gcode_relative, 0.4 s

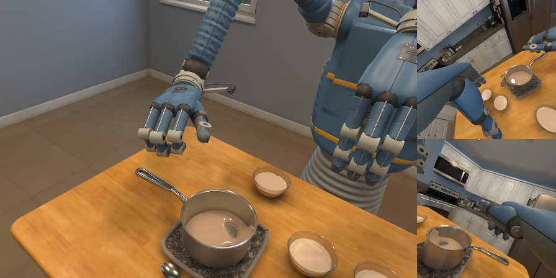R 868 -341 165, 52 33 -79, 78 19 59, 0, tips 106 152 127, 40 100 148, 8 102 156, -22 95 148. L 713 -3 302, 0 0 -100, -100 0 0, 154, tips 26 17 196, 37 -167 198, 7 -168 200, -22 -169 194. Camera 1306 8 609, -71 -44 -55, -57 82 9

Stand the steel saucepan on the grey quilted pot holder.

M2
